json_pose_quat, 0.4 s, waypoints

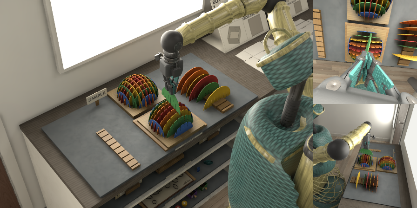R 545 93 988, 0 -1 -100, -13 -99 1, 2. Base. Camera -450 907 2063, 59 -44 -67, -60 -80 0
{"arm": {"position": [0.545, 0.093, 0.988], "rotation": [0.003, 0.998, -0.067, 0.002], "gripper": 0.002}, "base": [0.000, 0.000, 0.000]}

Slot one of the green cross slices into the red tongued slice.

{"arm": {"position": [0.541, 0.151, 0.976], "rotation": [0.001, 1.000, 0.025, 0.003], "gripper": 0.000}}
